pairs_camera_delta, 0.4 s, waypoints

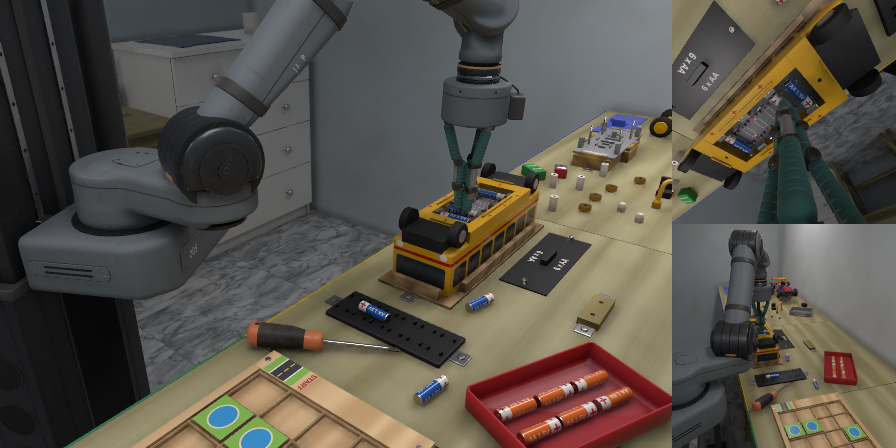R 212 -36 906, 0 91 42, -64 32 -69, 2. Base. Camera 461, 0 -91 -42

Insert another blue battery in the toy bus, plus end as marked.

position x=+0 y=+9 z=+4 rotation rx=-0.1 ry=-0.1 rz=+0.2 grip=-2 | base forward=+0 left=+0 turn_left=+0.0
